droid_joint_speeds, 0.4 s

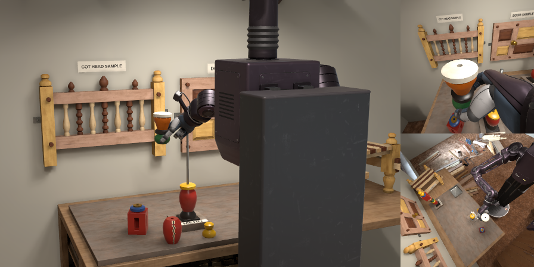R joints 64 29 -72 114 23 -73 120, 550 36 325, 29 65 -71, 91 -41 0, 41, tips 12 11 104, 20 66 105, 5 64 106, -9 35 47, -18 35 43. Torso joints 859. Base. Camera -898 576 631, 89 -41 -19, -42 -91 0

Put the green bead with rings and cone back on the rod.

[0.26, 0.40, 0.17, -0.11, 0.58, 0.29, -0.42, 0.68, 0.000, 0.000, 0.000, 0.000, 0.000, 0.000, 0.000, 0.000, 0.000, 0.000, 0.000, 0.000, 0.000, 0.000, 0.000, -0.001, 0.000, 0.000, 0.000]
